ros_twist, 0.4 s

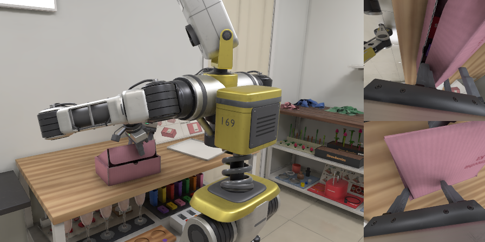R 498 -6 99, 4 27 -96, 12 95 27, 80. L 390 54 111, 15 -36 -92, 97 -11 21, 0. Base. Camera -508 647 505, 72 -65 -24, -67 -74 1

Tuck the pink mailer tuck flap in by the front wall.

right_twist: {linear: {x: 0.000, y: 0.005, z: -0.012}, angular: {x: -0.25, y: 0.03, z: 0.01}}
right_gripper: {position: 0.080}
left_twist: {linear: {x: -0.037, y: 0.003, z: -0.029}, angular: {x: 0.00, y: 0.00, z: 0.00}}
left_gripper: {position: 0.000}
cmd_vel: {linear: {x: 0.000, y: 0.000}, angular: {z: 0.000}}
